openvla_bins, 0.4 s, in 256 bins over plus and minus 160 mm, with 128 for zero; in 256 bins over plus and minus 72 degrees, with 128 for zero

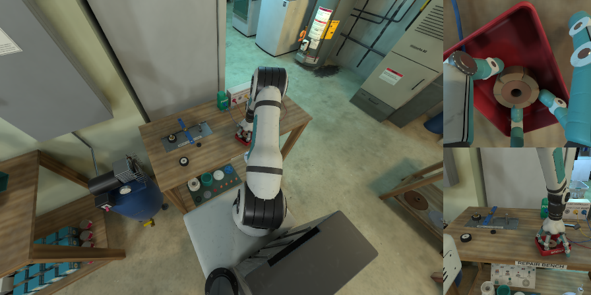R 172 -88 1119, 0 55 83, -58 68 -45, 63, tips 0 -40 146, 92 -30 144, 23 31 147, -23 32 147, -93 -30 144. Camera 1746, 0 -55 -83

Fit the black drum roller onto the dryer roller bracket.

128 124 122 128 128 128 107 128 129 128 136 125 121 127 128 128 128 128 128 119 125 120
